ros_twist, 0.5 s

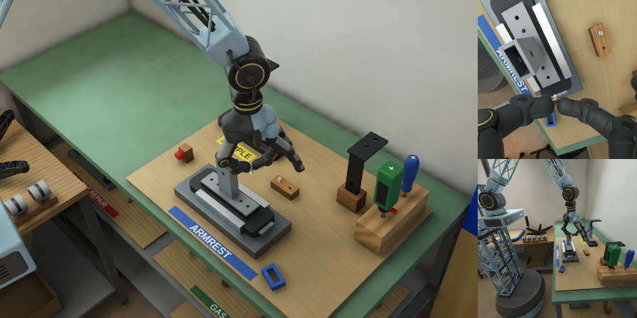R 658 -79 1020, 1 0 -100, 94 -33 1, 2, tips 0 -16 159, 30 100 174, 0 10 161, -30 100 174. Camera 186 -782 1872, 38 61 -70, 81 -58 -6

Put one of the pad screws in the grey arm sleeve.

twist: {linear: {x: -0.033, y: -0.004, z: -0.147}, angular: {x: 0.01, y: -0.01, z: -0.01}}
gripper: {position: 0.000}
thumb: {thumb_x: 0.000, thumb_y: 0.000, thumb_z: 0.000}
index: {index_x: 0.000, index_y: 0.000, index_z: 0.000}
middle: {middle_x: 0.000, middle_y: 0.000, middle_z: 0.000}
ring: {ring_x: 0.000, ring_y: 0.000, ring_z: 0.000}
